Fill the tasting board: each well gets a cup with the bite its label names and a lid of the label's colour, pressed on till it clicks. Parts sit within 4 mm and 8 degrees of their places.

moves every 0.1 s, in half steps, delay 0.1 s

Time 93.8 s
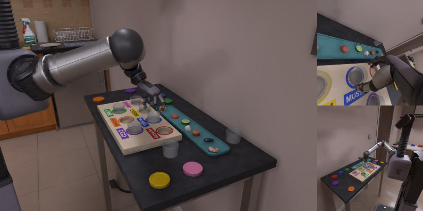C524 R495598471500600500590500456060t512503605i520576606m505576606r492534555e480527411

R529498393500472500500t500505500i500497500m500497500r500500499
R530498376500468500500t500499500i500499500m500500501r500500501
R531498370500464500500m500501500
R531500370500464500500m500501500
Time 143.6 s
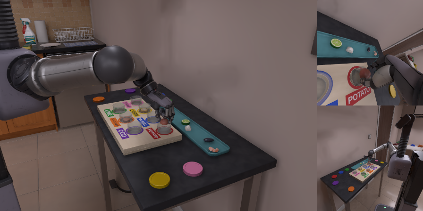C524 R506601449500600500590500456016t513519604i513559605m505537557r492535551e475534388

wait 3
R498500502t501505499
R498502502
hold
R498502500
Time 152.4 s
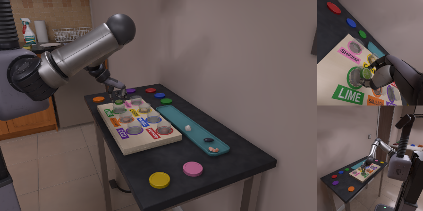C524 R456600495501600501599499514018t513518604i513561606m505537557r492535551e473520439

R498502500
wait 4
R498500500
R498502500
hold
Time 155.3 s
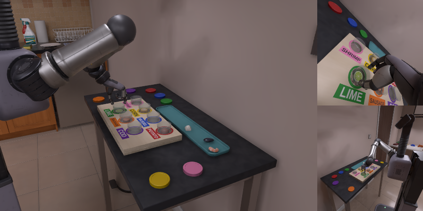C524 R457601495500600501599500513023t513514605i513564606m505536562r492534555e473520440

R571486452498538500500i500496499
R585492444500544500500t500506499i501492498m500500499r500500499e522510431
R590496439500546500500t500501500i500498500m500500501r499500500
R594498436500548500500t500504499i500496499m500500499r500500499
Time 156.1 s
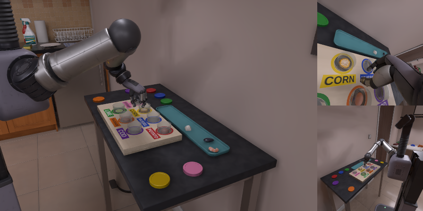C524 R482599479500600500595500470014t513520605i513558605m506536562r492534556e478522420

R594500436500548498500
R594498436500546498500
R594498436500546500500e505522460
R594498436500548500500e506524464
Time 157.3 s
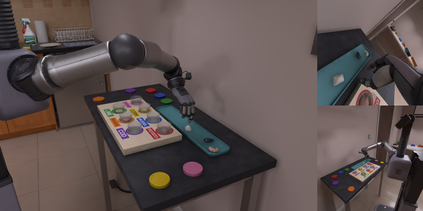C524 R527599448499600500545501411015t512520604i513559606m506536562r492534556e480531408

R583530444500546498500
R563544456500540498500
R541550470500532498500
R519544484500522498500
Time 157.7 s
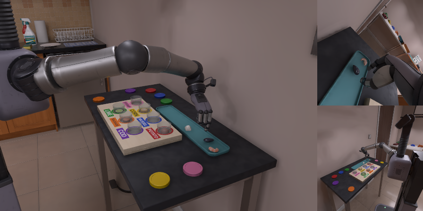C524 R541603439499600500522500402015t512520604i513559606m506536562r492534556e482536414

R507530495
R500516498
R498506500
hold
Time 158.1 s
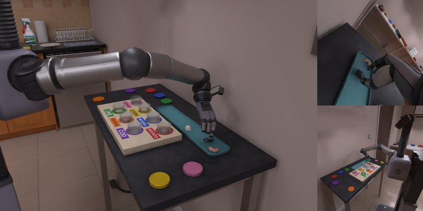C524 R544609437500600500512500401015t512520604i513559606m506536562r492534556e483541418

hold
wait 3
R500498500
R504500501
R509500502
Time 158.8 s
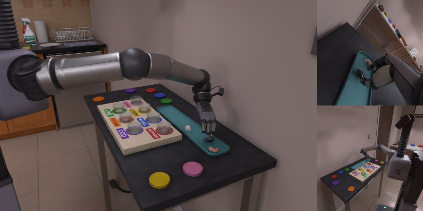C524 R544610437500600500512500401015t512520604i513559606m506536562r492534556e483541418

R513502504
R511504502
R506508501
R500510500
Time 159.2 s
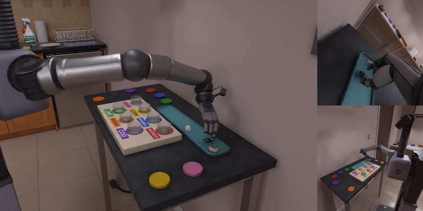C524 R546610438500600500512500401015t512520604i513559606m506536562r492534556e483542420

R498512500
R498512500
R498514500
R496514501
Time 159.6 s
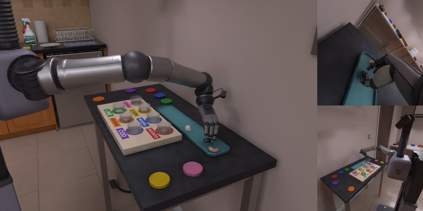C524 R546612438500600500512500401015t512520604i513559606m506536562r492534556e484544421

R496510501
hold
hold
Rt500505500i500494500
hold
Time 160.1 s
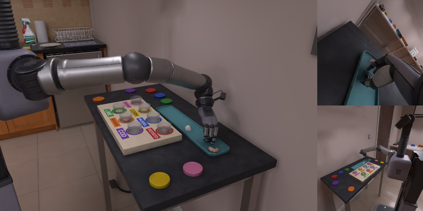C524 R546614438500600500512500401015t512520604i513559606m506536562r492534556e484545421

R498498500i500493499
Rt500504500i501493499
Ri501494500
Rt500499500i500499500
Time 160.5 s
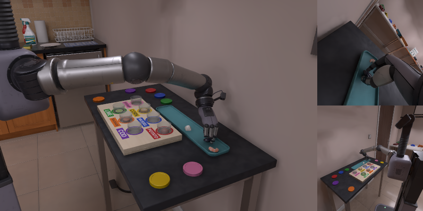C524 R546614438500600500512500401007t513524604i513552605m506536562r492534556e484545421

Rt500503499i500497499m500500498r500500498
Rm500500497
Rt501506499i501495499r500500497
Rm500500497
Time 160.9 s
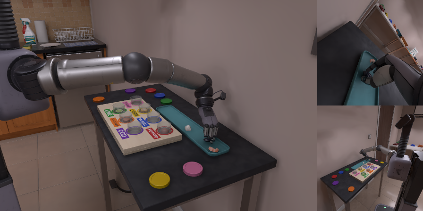C524 R546614438500600500512500401006t512524604i513551605m506537561r492534554e484545421

Rr500500498
Rr500501498
Rm500500499
hold
hold
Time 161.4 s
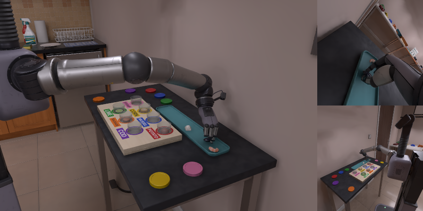C524 R546614438500600500512500401005t513525604i513550606m506537558r492535551e484545421

R496482501500496498500
R496464501501488494500
R492448501502476489500
R489440504505466485500
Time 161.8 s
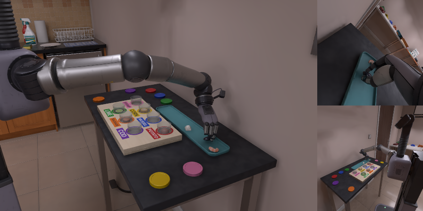C524 R546611438501600500516500401004t513526604i513550605m506537558r492535551e484543420

R481440508507458482500
R474442513509456482500
R465446519511454482500
R460452524511454484500
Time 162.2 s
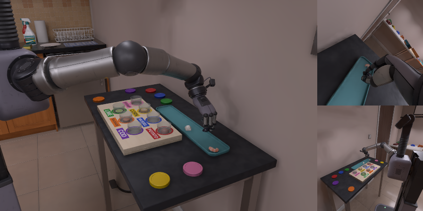C524 R545603439509600504534501406004t513526604i513550605m506537558r492535551e482535408

R454460527513452483500
R451466529513452483500
R447474530516452485500
R445480533516454487500
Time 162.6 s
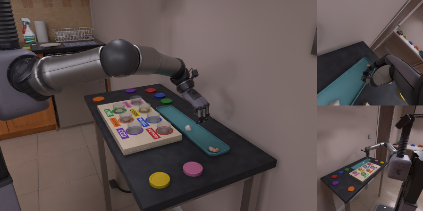C524 R537596443517597516560503420004t513526604i513550605m506537558r492535551e478532395

R443484533516454487500
R445488535516454489500
R445492535518452488500
R445494533519452490500
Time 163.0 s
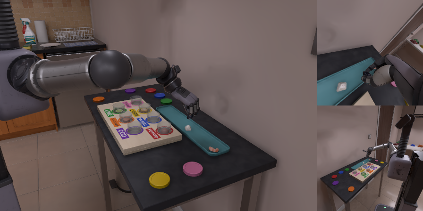C524 R529594449518594528578504438004t513526604i513550605m506537558r492535551e474536384

R445496533521454490500
R445498535521454492500
R445500535521454494500
R445500535520452496500
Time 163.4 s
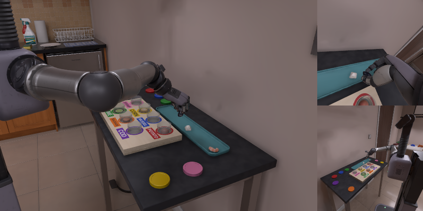C524 R520593454513590542592505461004t513526604i513550605m506537558r492535551e469545374

R445500535522452496500
R447500534522454498500
R448500536522454500500
R448500536522454500500
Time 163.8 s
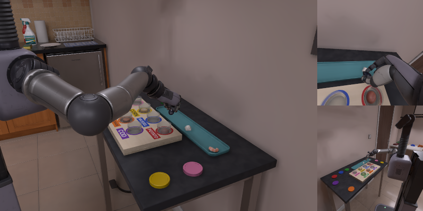C524 R512593460502584554599507486004t513526604i513550605m506537558r492535551e464556368

R448500536521454502500
R450502536521454504500
R450504536521452504500
R452506535521454506500
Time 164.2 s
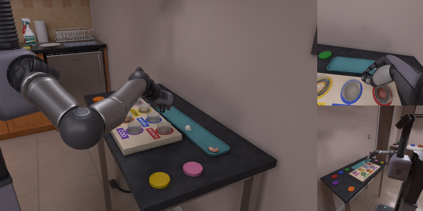C524 R503593466486577562599508513004t513526604i513550605m506537558r492535551e459563365

R459512530518460507500
R469518522515468505500
R482522513
R489520508504488501500
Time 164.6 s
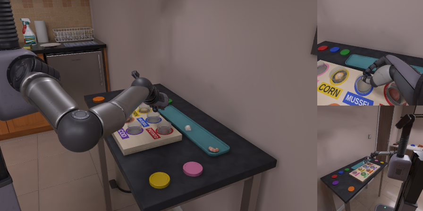C524 R496595470470570564593509534004t513526604i513550605m506537558r492535551e458564364

R495514505
R496508503
hold
hold
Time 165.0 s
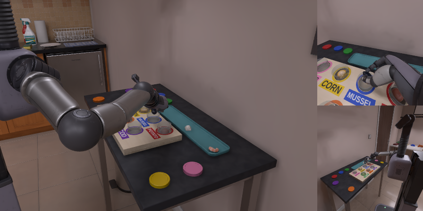C524 R496598471467569564592509538004t513526604i513550605m506537558r492535551e459563364

hold
hold
Rt501505499
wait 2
R500500502
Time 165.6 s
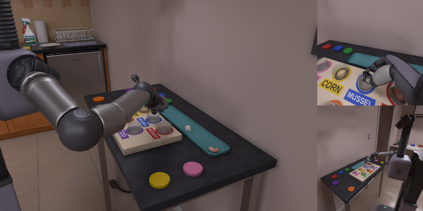C524 R496598471467569564592509538004t513526604i513550606m506537558r492535551e458563364

R500504502
R500508502
R500512502
R500514502
R498516502
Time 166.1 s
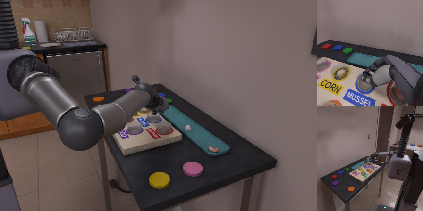C524 R496599471467569564592509538004t513526604i513550606m506537558r492535551e459563365

R498516500
R498516500
R498514500
R500514502
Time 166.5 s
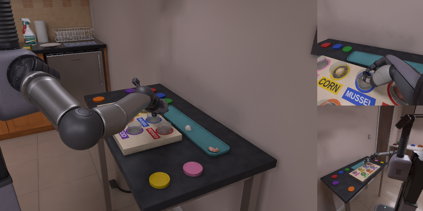C524 R496602471467569564592509538004t513526604i513550606m506537558r492535551e459563365

R500514502
R498512502
R498508502
hold
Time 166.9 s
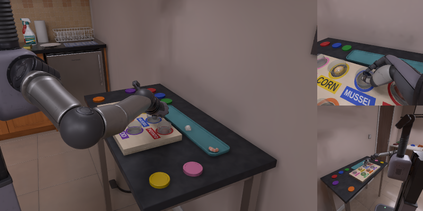C524 R496604471467569564592509538004t513526604i513550606m506537558r492535551e459562365

hold
hold
hold
R498498502t501504499
R498496502t500502500i500499500
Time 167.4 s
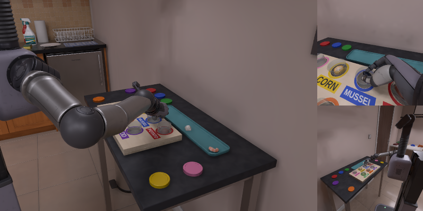C524 R496604471467569564592509538004t513526604i514550606m506537558r492535551e460562365

Rt500499500i500501500
Rt500498500i500502500
hold
hold
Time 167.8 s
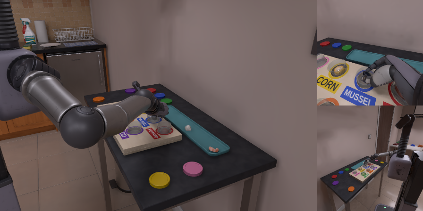C524 R496604471467569564592509538006t513525605i514551606m506537558r492535551e460562365

Rt500501500i500502500m500500502r500499502
Ri499501500r500499503
R498496500m500499503
R498482500t499501500m500500502
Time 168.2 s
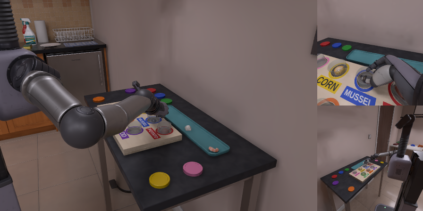C524 R496604471467569564592509538007t513525605i513553606m506537559r492534553e460562365

R498468500r500500501
R498460502m500501501
R498462502r500500501
R498472502m499500501
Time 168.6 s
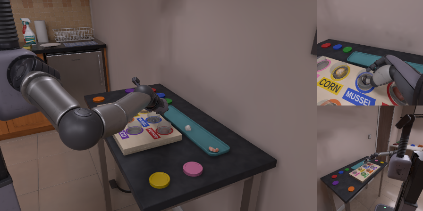C524 R496599471467569564592509538006t513526605i513553606m506537561r492534554e459563365

Rr500500501
hold
hold
hold
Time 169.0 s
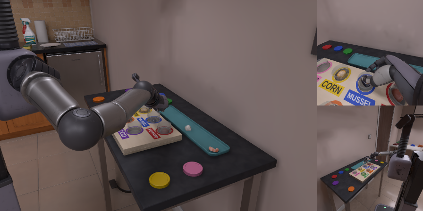C524 R496597471467569564592509538006t513526605i513553606m505537562r492534555e459563365

hold
hold
R500500502
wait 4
Rt500496501i500506501
Rt500485502i499517502
Rt500473501i500528500
Rt500470498i500529497
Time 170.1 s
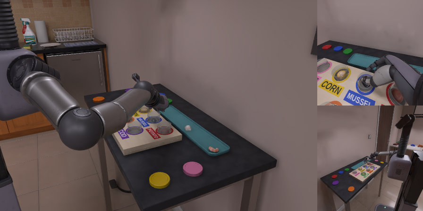C524 R496597471467569564592509538014t512521606i512560607m505537562r492534555e459563365

Rt500477496
Rt500488497
hold
hold
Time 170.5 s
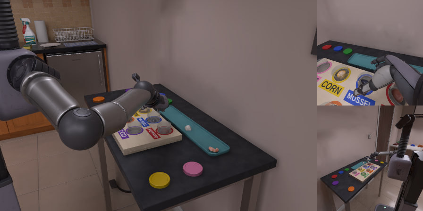C524 R496597471467569564592509538058t512491604i512588604m505537562r492534555e459563365

hold
R505500495498506498500t500507501i500496501
R516498485493514497500t500511498i500490498
R527498471487524494500t500514493i500488494
R537498461482534493500t500513487i500487486
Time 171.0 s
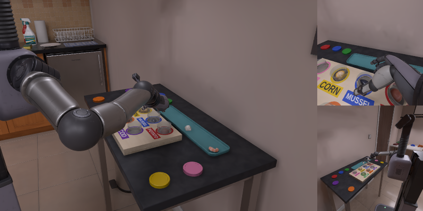C524 R497597470469570564593509535051t513496604i512583605m505537562r492534555e458563364

R544496453478540492500t501509494i500494497
R548496450476542492500t500504499i501496499m501500499r500500498
R548496450476542492500t500501497i501498496m501500500r500499500
R548496450477542494500t499499499i500500498r500499500
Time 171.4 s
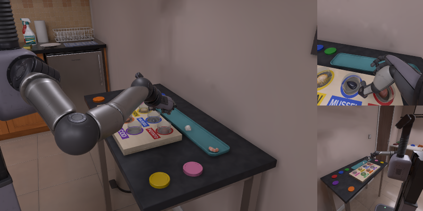C524 R504597463484578561598508516032t513509595i513571598m505537562r492534555e457565363

R550496450475544497500t500502500i500499500m500500499r500500499
R550496450475544498500t500500497i500500497m500500501r500501500
R550498450476544500500t500499500i500499498m499500500
R550498450476542500500t500502500i500497499m500500499r500500499
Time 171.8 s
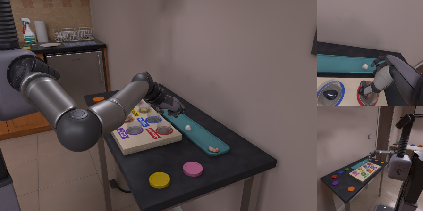C524 R512597454499585552599506491030t513510594i513569594m506537561r492534554e458563364

R550496452474542503500t500500499i500502500m500500501r500500501
R548496452474542505500t500502498i500499499m500500501r500500501
R548496452474542505500t500504498i500497498m500500498r500500499
R550498452477542506500t500506499i500494499r500500497
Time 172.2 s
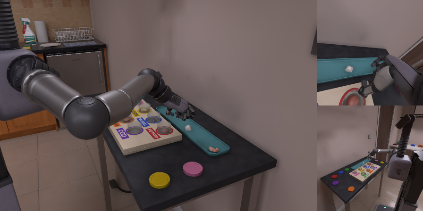C524 R520597447507591541595505471029t513510593i513569593m505536562r492534555e463556367

R550500452477542508500t500498499i500502499m500500501r500500501
R550502452477544508500r500500502
R550506452477544510500m500500502
R550510454478544512500
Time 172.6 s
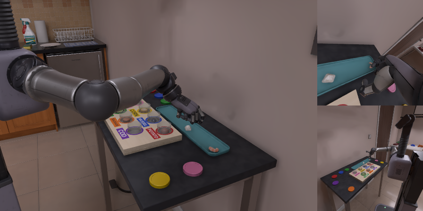C524 R529597438512596525584504446028t513512591i513568591m505536562r492534555e468548373

R549518454480542514500
R545526459480542514500
R538538464482542513500
R531546472483542515500
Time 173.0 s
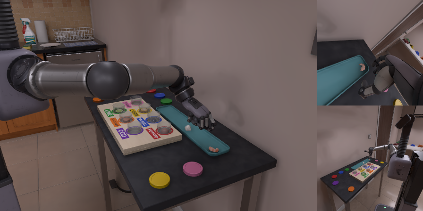C524 R537600430509599511569502428030t513510591i513569591m505536562r492534556e473540381

R521550482486536513500
R513548492488530512500
R506538497
R500526500
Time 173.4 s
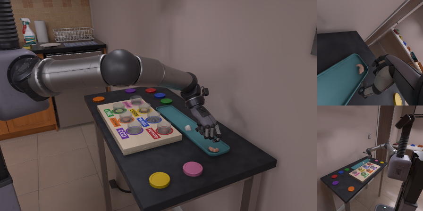C524 R541608426502600502553500415030t513510591i513569591m505536562r492534556e479537393

R498514500
R498506500500502500500
hold
hold
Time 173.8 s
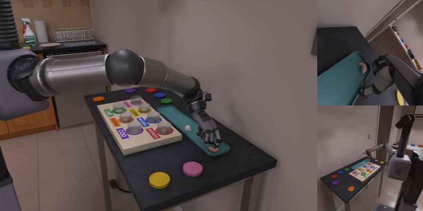C524 R542612425500600500549500413030t513510591i513569591m505536562r492534556e480538397

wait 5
R498496498
hold
hold
hold
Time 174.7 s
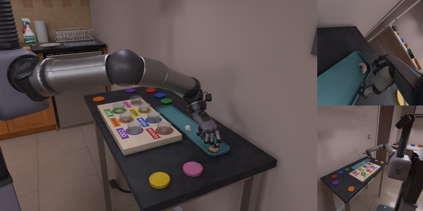C524 R542612425500600500549500413030t513510591i513569591m505536562r492534556e480538397

hold
R496500501
R496502501
R496506501
R498510500
R498512500
R498514500
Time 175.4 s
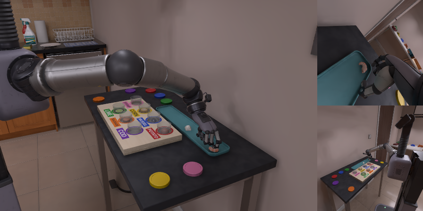C524 R541613425500600500549500413030t513510591i513569591m505536562r492534556e480538397

R498514500
R498512500
R498512502
R499508506
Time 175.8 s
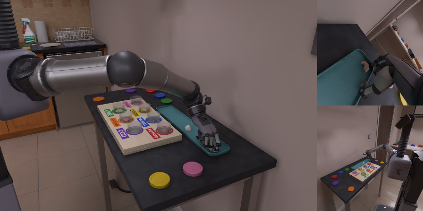C524 R541615425500600500549500413030t513510591i513569591m505536562r492534556e480539398

R500504510
R499500514
R499498516
R499498516
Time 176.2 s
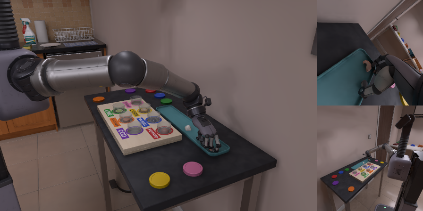C524 R542616426500600500549500413030t513510591i513569591m505536562r492534556e481539399

R499498516
R499498516
R499498516
R499498516
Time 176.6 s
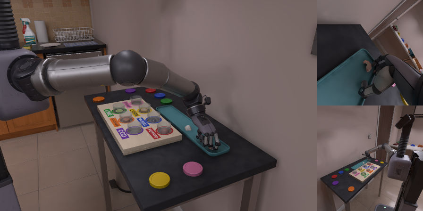C524 R542617429500600500549500413030t513510591i513569591m505536562r492534556e481539401

R499498516
R499498516
R499498516
hold
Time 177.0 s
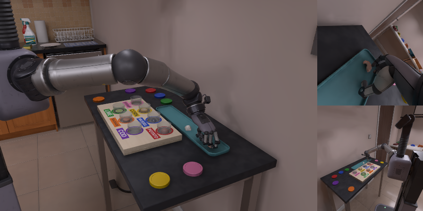C524 R542616431500600500549500413030t513510591i513569591m505536562r492534556e482539404

R499496506
R498492502
R498488498
R498488498
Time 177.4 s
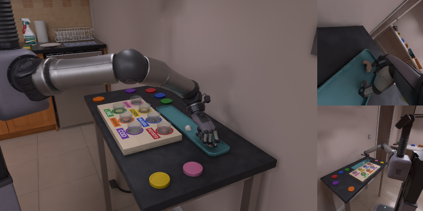C524 R542616433500600500549500413030t513510591i513569591m505536562r492534556e482539405

hold
R498494498
hold
hold
